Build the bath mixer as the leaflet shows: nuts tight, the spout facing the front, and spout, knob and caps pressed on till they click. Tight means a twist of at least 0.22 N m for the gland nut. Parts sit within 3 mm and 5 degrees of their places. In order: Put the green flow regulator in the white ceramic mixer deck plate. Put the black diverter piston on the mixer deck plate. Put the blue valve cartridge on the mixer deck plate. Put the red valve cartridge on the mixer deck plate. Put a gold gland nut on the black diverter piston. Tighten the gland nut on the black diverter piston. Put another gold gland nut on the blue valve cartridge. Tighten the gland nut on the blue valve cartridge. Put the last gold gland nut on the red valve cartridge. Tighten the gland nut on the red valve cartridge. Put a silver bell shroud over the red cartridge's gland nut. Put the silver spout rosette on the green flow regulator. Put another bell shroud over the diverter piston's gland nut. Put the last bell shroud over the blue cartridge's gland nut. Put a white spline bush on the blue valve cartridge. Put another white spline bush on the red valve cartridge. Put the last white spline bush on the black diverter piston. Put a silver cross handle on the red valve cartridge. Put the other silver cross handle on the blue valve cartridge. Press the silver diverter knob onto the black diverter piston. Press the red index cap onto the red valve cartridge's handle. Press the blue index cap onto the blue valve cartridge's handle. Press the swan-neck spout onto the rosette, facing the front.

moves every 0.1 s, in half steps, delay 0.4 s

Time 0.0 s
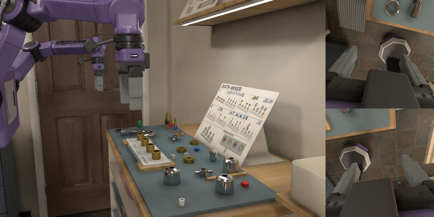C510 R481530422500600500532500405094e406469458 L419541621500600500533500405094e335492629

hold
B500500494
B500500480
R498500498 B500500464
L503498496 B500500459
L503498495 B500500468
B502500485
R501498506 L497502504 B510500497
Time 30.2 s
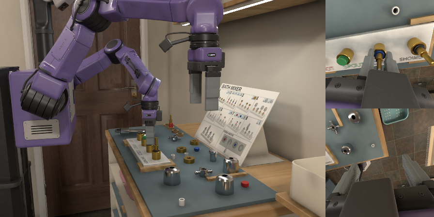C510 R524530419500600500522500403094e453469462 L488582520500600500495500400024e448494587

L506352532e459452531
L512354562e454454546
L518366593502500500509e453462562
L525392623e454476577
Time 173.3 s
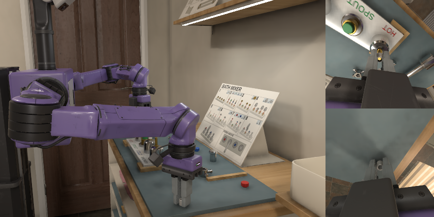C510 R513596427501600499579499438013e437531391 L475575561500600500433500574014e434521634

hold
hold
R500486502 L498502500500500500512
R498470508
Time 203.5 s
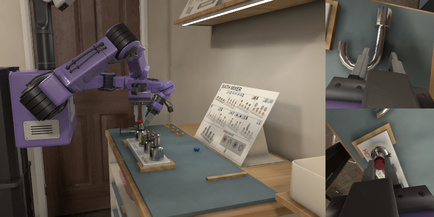C510 R475571561500600500600500504022e469489481 L475585607444582484472500596043e425531641

hold
R500512500
R500506500
R500500500
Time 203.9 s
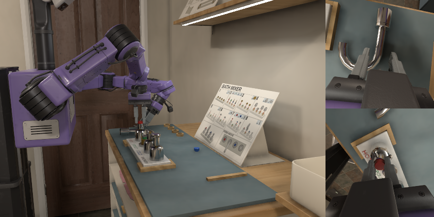C510 R475572561500600501600500504022e469490482 L474585607445582484472500596043e425531641

R500496500
hold
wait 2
R498498500
R500500500500500500512
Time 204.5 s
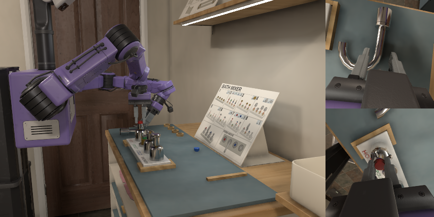C510 R475572561500600501600500504022e469490482 L475585607444582484472500596043e425531641

hold
hold
hold
R498498498
R498488498
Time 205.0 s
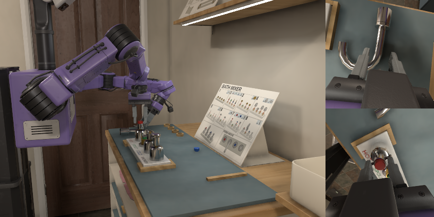C510 R475572561500600501600500504034e469489482 L475585607445582484472500596043e425531641

R503472496
R518456491
R542448484e503494474
R580460469e517508465
R613484453500502500509e528524461
R638516442e538540463
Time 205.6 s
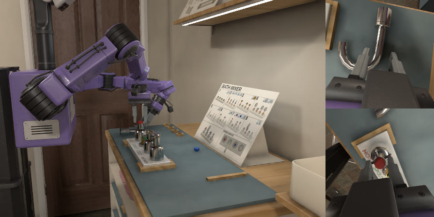C510 R476568561500600501600500504034e468488481 L475585607444582484472500596043e425531641

R647538439e541552467
R647554439e542560476
R644564441e540566483
R642576440e536572491
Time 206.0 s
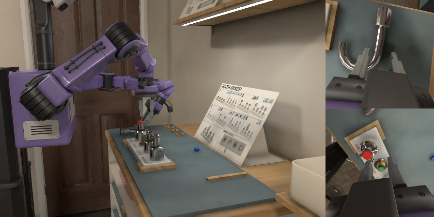C510 R488564556500600501600500504043e472491475 L475585607445582484472500596043e425531641

R638582442e533576498
R622586449e529578508
R602584457498500498500e522574512
R571570471
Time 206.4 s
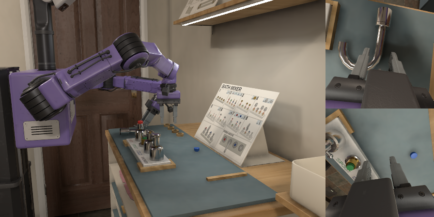C510 R512572546499600501600501503043e479501471 L475585607445582484472500596043e425531641

R542554482
R520532494
hold
R502504500
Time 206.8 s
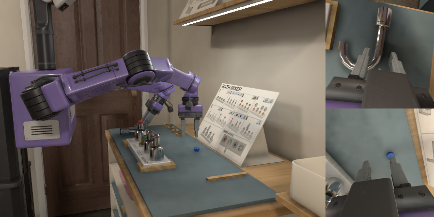C510 R531585538499600500600501503043e483513473 L475585607445582484472500596043e425531641

hold
hold
R498508502
R497516504
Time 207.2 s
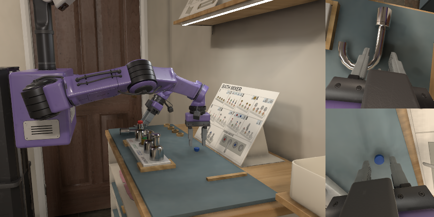C510 R535591537500600500600500504043e483516474 L475585607445582484472500596043e425531641

R495524503
R498524502
R498518500
hold
R500502500
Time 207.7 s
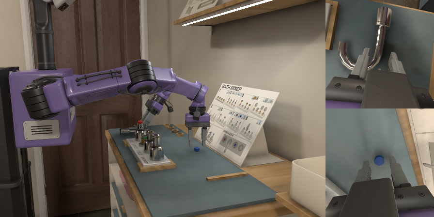C510 R535592537500600500600500504043e483517474 L475585607445582484472500596043e425531641

hold
R500500500500500500460
R500500500500500500460
R500500500500500500462
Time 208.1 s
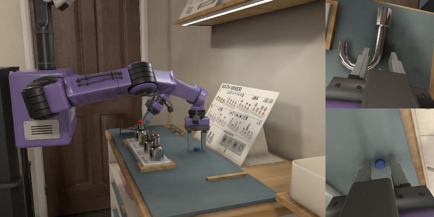C510 R534595537500600500600500503043e483518474 L475585607444582484472500596043e425531641

hold
hold
hold
R498488500
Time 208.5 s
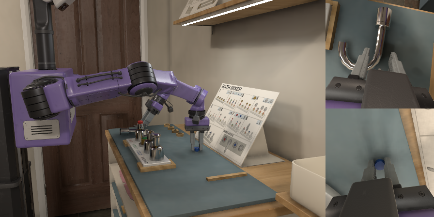C510 R535595537500600500600500503022e483518474 L475585607444582484472500596043e425531641

R495474497
R477450491
R454434483
R424418473e485422430
R399412464e478416416
R380412458e469414408
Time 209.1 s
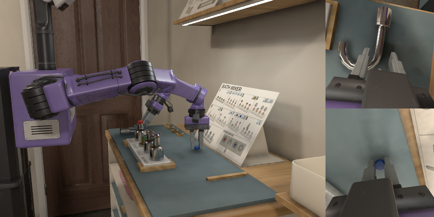C510 R534592537500600500600500503022e483515473 L475585607444582484472500596043e425531641

R370418454e461418411
R365426451
R365436451
R372452454
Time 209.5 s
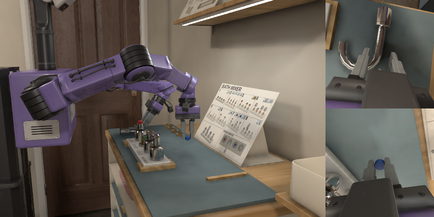C510 R518577531501600501600499503022e480502461 L475585607444581484472500596043e425531641

R388470459e460462443
R418494472
R449510482
R475514491
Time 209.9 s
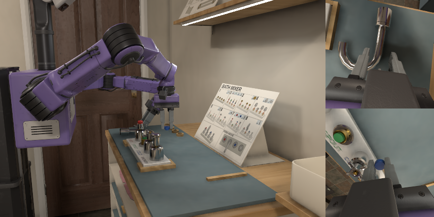C510 R497567524501600501600499504022e472490447 L475585607444582484472500596043e425531641

hold
hold
hold
R498504500 L493508496
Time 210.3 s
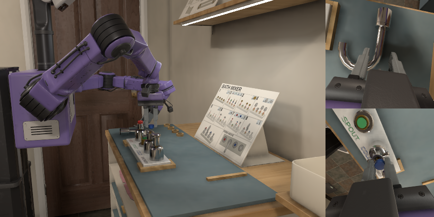C510 R488567521500600500600500503022e469488443 L475585607444582484472500596043e425531641

R498510502 L487518493500500498500
R498516502 L476534489
R498520502 L469546490
R500520500 L469546490
